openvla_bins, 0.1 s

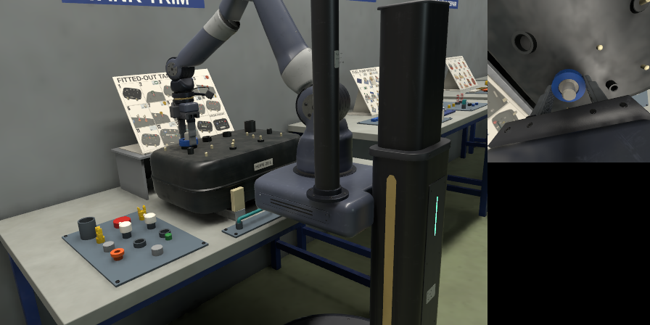R -178 -72 1217, 7 96 26, 54 18 -82, 59. Base. Camera 447, -7 -96 -26

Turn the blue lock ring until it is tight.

128 128 128 131 163 137 114 128 128 128
